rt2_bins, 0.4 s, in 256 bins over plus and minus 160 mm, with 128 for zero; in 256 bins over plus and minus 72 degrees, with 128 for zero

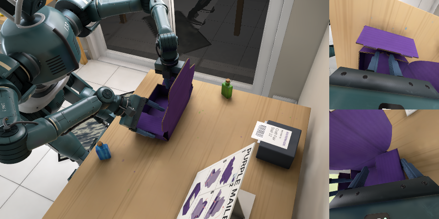R 522 -90 78, 71 27 -65, -3 -91 -41, 92. L 506 110 68, 1 -1 -100, 100 0 1, 27. Base. Camera 854 -636 852, -31 59 -74, 92 38 -9

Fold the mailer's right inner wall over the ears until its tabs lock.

0 128 133 126 118 128 128 104 128 128 128 128 128 128 190 128 128 128
